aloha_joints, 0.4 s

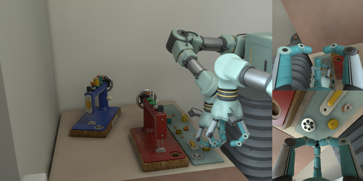R joints 101 -9 -116 107 -107 71 84, 331 104 55, 1 0 -100, -99 -17 -1, 8, tips 0 -13 131, 11 6 132, -10 5 132. L joints 91 67 -84 132 -124 116 44, 359 302 167, 0 0 -100, 95 30 0, 33, tips 0 24 133, 21 -12 132, -21 -12 132. Torso joints 350. Base. Camera 711 1112 600, -10 -95 -29, -99 11 -3
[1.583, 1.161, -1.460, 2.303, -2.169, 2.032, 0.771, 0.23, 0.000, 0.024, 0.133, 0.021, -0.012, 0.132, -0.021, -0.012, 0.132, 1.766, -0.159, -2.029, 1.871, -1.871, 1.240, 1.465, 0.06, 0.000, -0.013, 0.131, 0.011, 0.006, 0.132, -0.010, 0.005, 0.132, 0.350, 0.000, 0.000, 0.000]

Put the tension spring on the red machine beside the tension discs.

[1.583, 1.162, -1.460, 2.303, -2.169, 2.031, 0.770, 0.23, 0.000, 0.024, 0.133, 0.021, -0.013, 0.133, -0.022, -0.013, 0.133, 1.956, 0.008, -1.926, 1.781, -1.639, 1.384, 1.085, 0.00, 0.000, -0.008, 0.128, 0.002, 0.002, 0.126, -0.002, 0.002, 0.127, 0.350, 0.000, 0.000, 0.000]
